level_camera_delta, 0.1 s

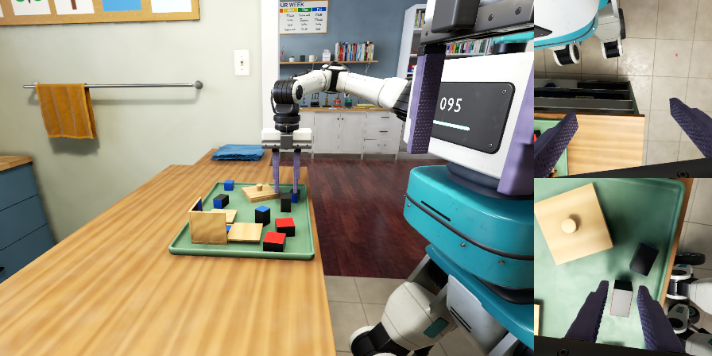R 51 288 733, 0 100 0, 100 0 -8, 40. L 204 82 290, 0 100 0, 10 0 -100, 128. Base. Camera 350, 0 33 94, 100 1 0

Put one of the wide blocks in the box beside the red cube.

R500513500500500500500 L500500500 B500500500
